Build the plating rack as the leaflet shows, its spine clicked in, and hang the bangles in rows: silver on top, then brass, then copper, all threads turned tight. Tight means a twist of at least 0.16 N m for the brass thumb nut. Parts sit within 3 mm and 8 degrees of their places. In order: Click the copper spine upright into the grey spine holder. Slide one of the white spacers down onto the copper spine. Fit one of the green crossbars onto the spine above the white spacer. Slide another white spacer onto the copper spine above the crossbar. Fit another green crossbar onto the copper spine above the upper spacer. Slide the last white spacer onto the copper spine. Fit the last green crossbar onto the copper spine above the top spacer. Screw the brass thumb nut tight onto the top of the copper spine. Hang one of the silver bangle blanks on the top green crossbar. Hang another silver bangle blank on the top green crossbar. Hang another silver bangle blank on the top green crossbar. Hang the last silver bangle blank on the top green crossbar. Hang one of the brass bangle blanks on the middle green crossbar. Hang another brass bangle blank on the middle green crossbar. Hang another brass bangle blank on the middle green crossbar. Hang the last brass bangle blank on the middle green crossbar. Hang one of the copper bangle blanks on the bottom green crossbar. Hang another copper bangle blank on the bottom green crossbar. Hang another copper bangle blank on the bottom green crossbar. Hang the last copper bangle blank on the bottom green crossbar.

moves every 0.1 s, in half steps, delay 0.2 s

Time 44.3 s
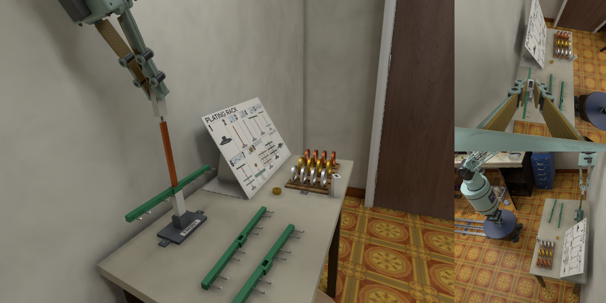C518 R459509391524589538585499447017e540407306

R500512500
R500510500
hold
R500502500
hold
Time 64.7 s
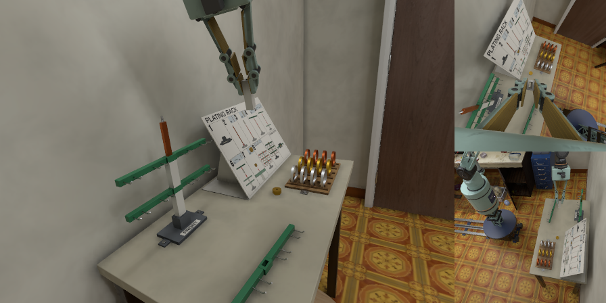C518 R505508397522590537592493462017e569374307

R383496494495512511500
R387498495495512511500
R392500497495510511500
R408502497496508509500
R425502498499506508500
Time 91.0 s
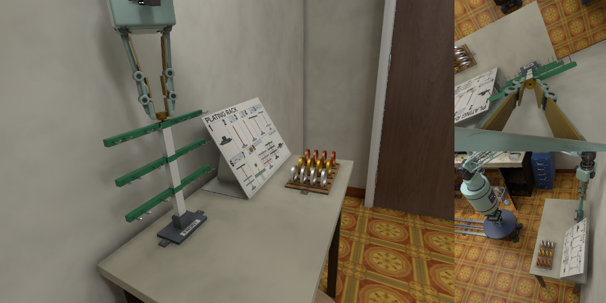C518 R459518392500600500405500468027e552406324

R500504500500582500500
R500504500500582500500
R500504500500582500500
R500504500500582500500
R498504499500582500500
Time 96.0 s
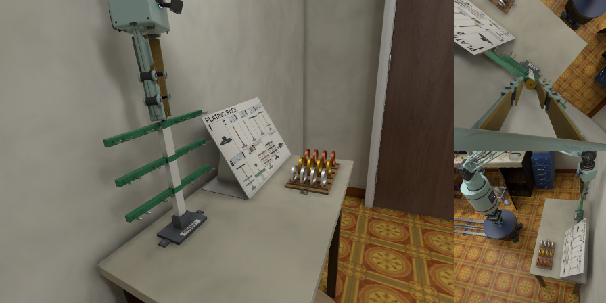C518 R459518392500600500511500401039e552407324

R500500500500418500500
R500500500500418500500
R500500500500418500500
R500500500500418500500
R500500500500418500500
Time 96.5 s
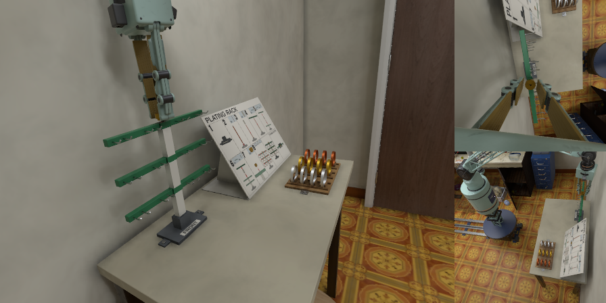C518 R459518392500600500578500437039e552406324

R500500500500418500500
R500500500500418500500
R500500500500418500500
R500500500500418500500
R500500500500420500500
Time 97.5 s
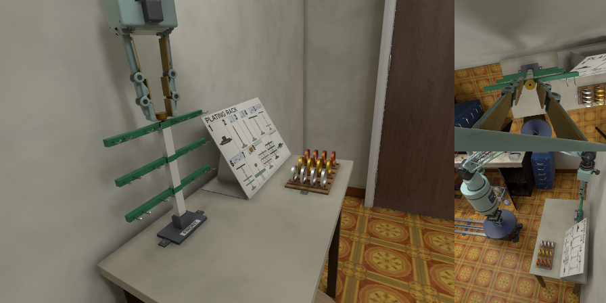C518 R459518392500600500565500576039e552406324

R500500500500418500500
R500500500500420500500
R500500500500420500500
R500500500500418500500
R500500500500418500500
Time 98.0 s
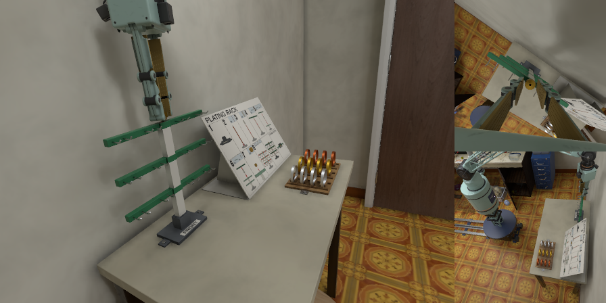C518 R459518392500600500486500599039e552406324

R500500500500418500500
R500500500500418500500
R500500500500418500500
R500500500502418501500
R500500500502418501500
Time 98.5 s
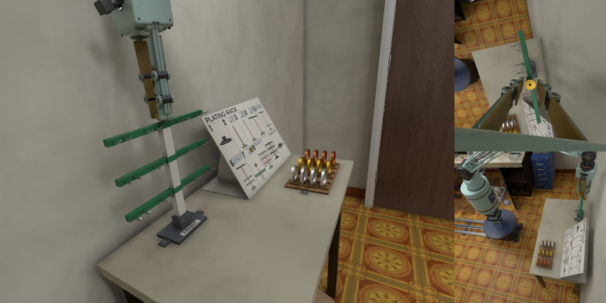C518 R459518392500600500426500567039e552407324

R500500500500418500500
R500500500500418500500
R500502500500418500500
R500498500500418500500
R499500502500420500500
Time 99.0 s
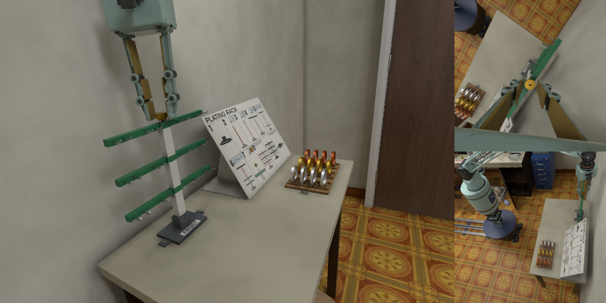C518 R459518392500600500400500496039e552406324

R500502500500420500500
R500500500500432500500
R500500500500450500500
R500500500500472500500
R500500500500490500500
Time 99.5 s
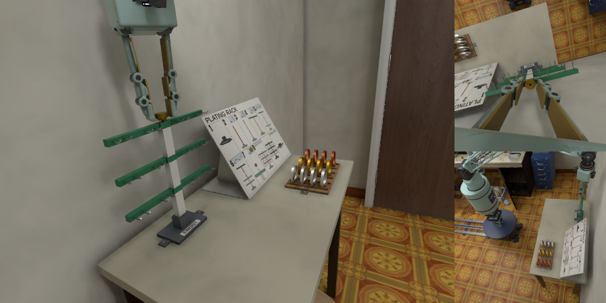C518 R459518392500600500423500436039e552406324

hold
R500500500500500500461
hold
hold
hold
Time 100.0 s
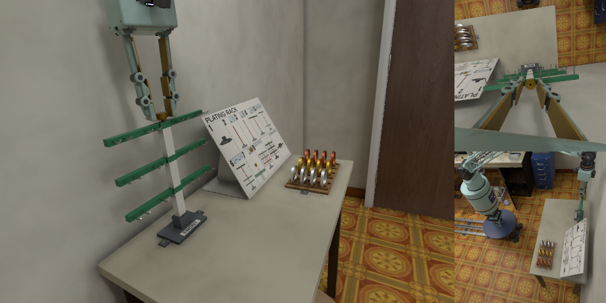C518 R459518392500600500427500432029e552406324

R500500500500502500500
R500500500500512500500
R500500500500526500500
R500500500500548500500
R500500500500570500500
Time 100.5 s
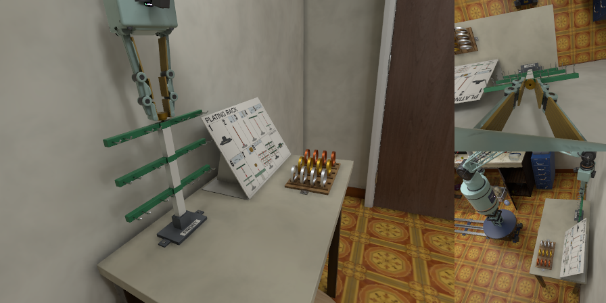C518 R459519392500600500421500439029e552406324

R500500500500580500500
R500500500500582500500
R500500500500582500500
R500500500500582500500
R500500500500582500500
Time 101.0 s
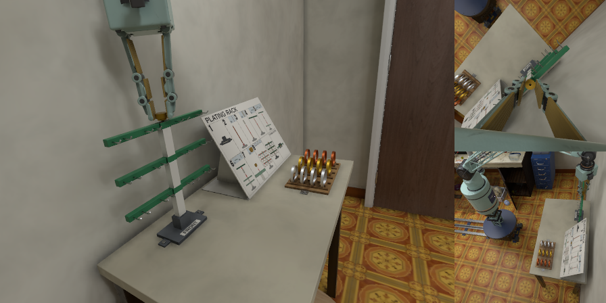C518 R459519392500600500400500507029e552406324

R500500500500582500500
R500500500500582500500
R500500500500582500500
R500500500500582500500
R500500500500582500500
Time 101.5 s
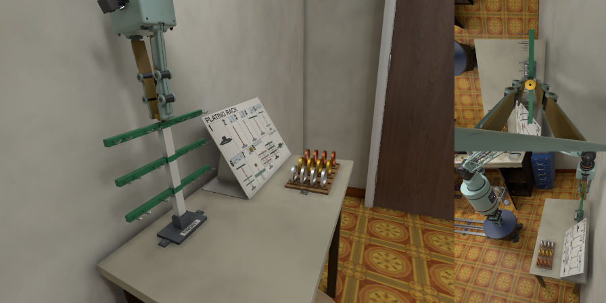C518 R459519392500600500439500579029e552406324

R499500502500582500500
R499500502500582500500
R499498502500582500500
R500498500500580500500
R499498502500582500500
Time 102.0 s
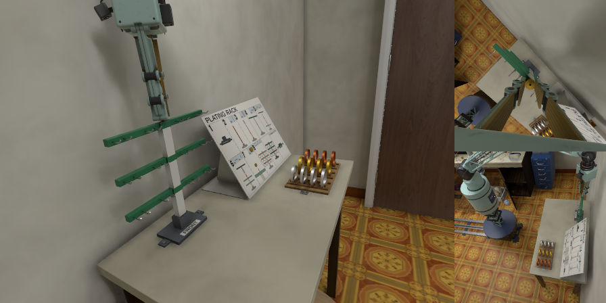C518 R459519392500600500504500600029e552406324

R499498502500582500500
R499498502500582500500
R499498502500582500500
R499498502500582500500
R499498502502582501500
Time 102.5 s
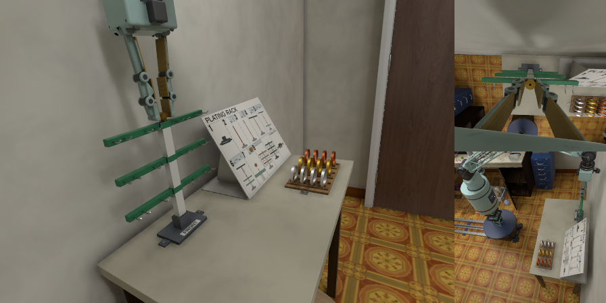C518 R459519392500600500572500569029e552407324

R499498502502582501500
R499498502500582500500
R499498502500582500500
R499498502500582500500
R499498502502582501500
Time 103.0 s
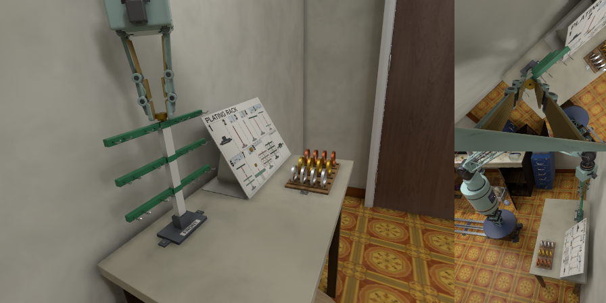C518 R459519392500600500600500499029e552407324

R501498503502582501500
R499498502500582500500
R499498502500582500500
R499498502500582500500
R501498503500582500500
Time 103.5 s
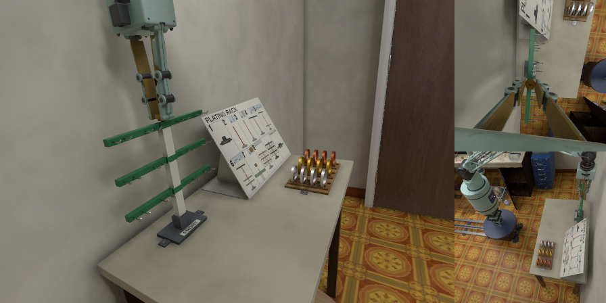C518 R459519392500600500571500429029e552407324

R501498503500582500500
R502498501500582500500
R500498500500582500500
R500498500500582500500
R500498500500574500500
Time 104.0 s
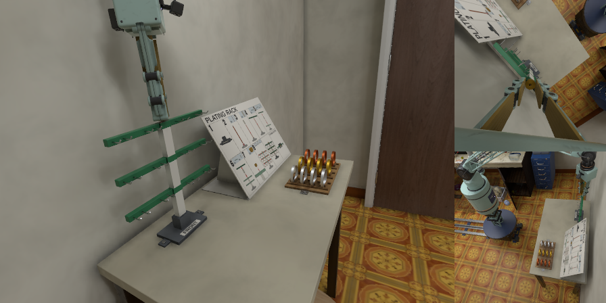C518 R459519392500600500501500400029e552406324

R502498501500556500500
R502498501500536500500
R502498501500518500500
R500498500
hold
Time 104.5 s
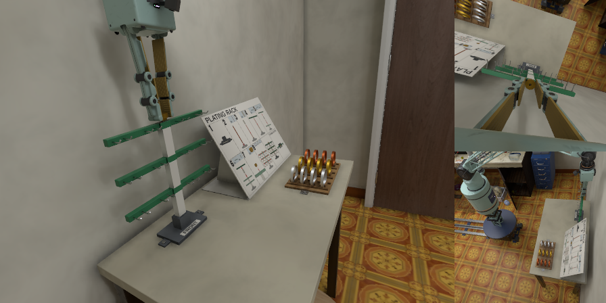C518 R459519392500600500457500410029e552406324

hold
hold
hold
R502496501
hold
hold
R500496500500500500510
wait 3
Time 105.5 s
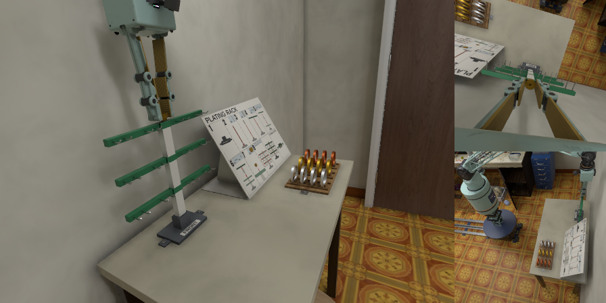C518 R459518392500600500457500410039e552406324

R500502500500494500500
R500502500500480500500
R500502500500460500500
R500502500500438500500
R500502500500424500500
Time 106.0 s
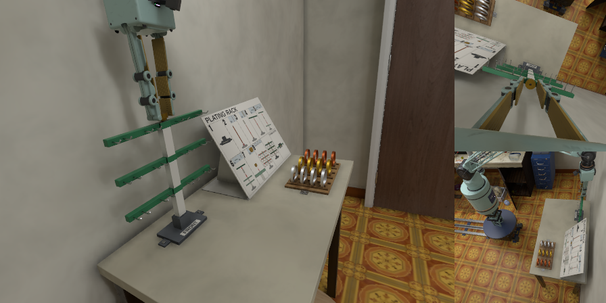C518 R459518392500600500471500404039e552406324

R500500500500420500500
R500500500500418500500
R500500500500418500500
R500500500500418500500
R500500500500418500500
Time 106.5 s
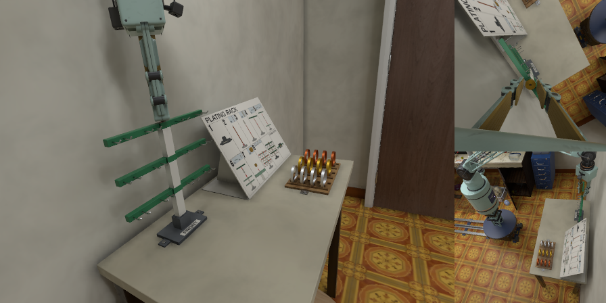C518 R459519392500600500551500414039e552406324

R500500500500418500500
R500500500500418500500
R500500500500418500500
R500498500500418500500
R500500500502418501500
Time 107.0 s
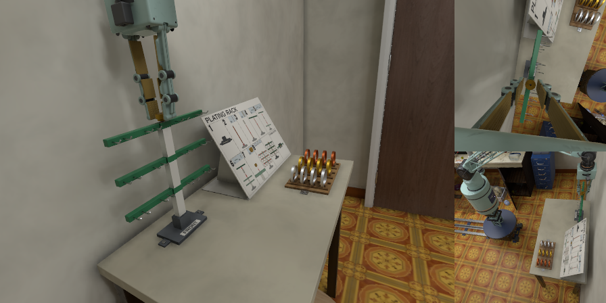C518 R459519392500600500594500467039e552407324

R500500500500418500500
R500500500500418500500
R499502502500418500500
R500500500500420500500
R500498500500420500500
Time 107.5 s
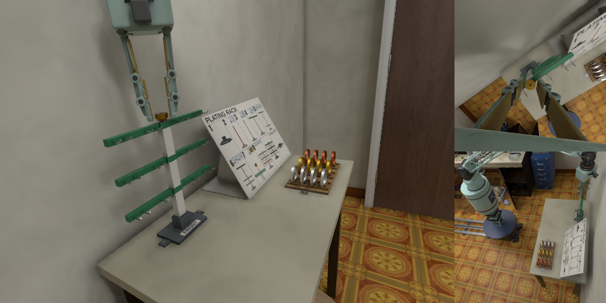C518 R459519392500600500591500542039e552407324

R500500500500418500500
R500500500500418500500
R500500500502418501500
R500500500502418501500
R501498498500418500500
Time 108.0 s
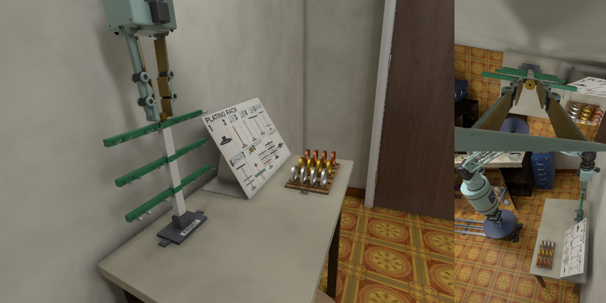C518 R459519392500600500536500593039e552406324

R500502500501418498500
R500502500500420500500
R500500500500420500500
R502500501500418500500
R500500500500418500500
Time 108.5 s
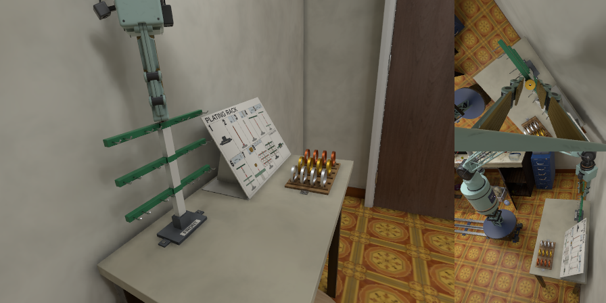C518 R459519392500600500454500589039e552406324

R500500500500418500500
R500500500500418500500
R500500500500418500500
R500500500500418500500
R500500500500418500500
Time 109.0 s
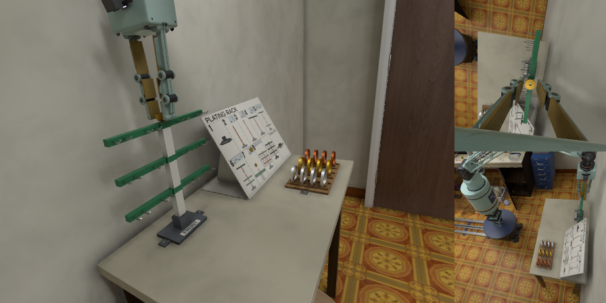C518 R459519392500600500408500538039e552406324

R500500500500420500500
R500500500500418500500
R500500500500418500500
R500500500500420500500
R500498500500436500500
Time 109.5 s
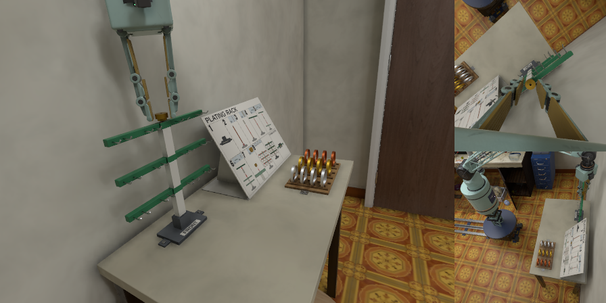C518 R459519392500600500410500456039e552407324

R500500500500454500500
R500500500500476500500
hold
hold
R500500500500500500461
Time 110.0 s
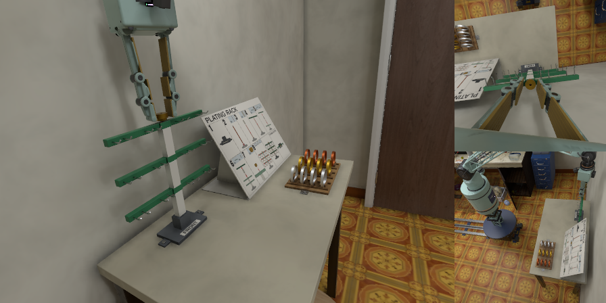C518 R459519392500600500426500432039e552407324

hold
hold
hold
hold
hold
R500500500500502500500
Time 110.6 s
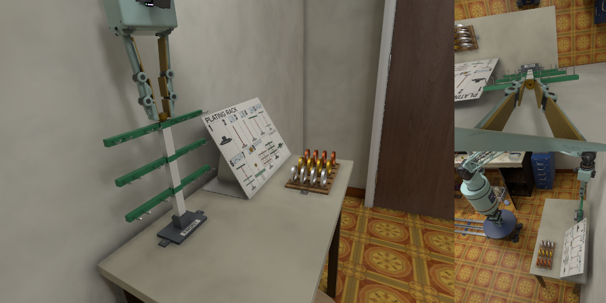C518 R459519392500600500427500432027e552407324

R500500500500514500500
R500500500500532500500
R500500500500554500500
R500500500500572500500
R500500500500580500500
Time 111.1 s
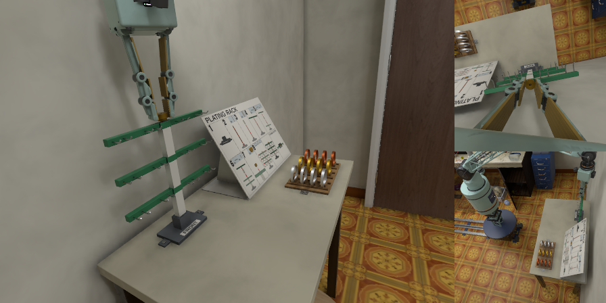C518 R459519392500600500416500445027e552407324

R500500500500582500500
R500500500500582500500
R500500500500582500500
R500500500500582500500
R500500500500580500500
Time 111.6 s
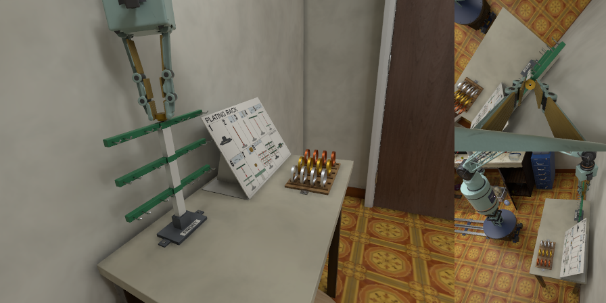C518 R459519392500600500402500517027e552407324

R500500500500580500500
R500500500500582500500
R499500502500582500500
R499498502500582500500
R500498500500582500500
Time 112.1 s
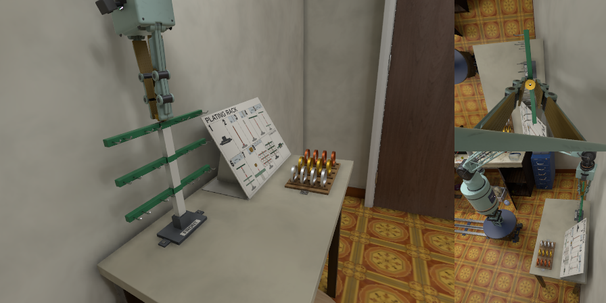C518 R459519392500600500441500581027e552407324

R500498500500582500500
R500498500500582500500
R499498502500582500500
R499498502500582500500
R499498502500582500500
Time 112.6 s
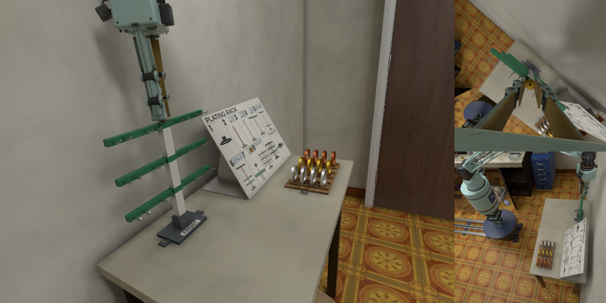C518 R459519392500600500514500599027e552406324

R500498500500582500500
R500498500500582500500
R499498502500582500500
R499498502500582500500
R499498502500582500500
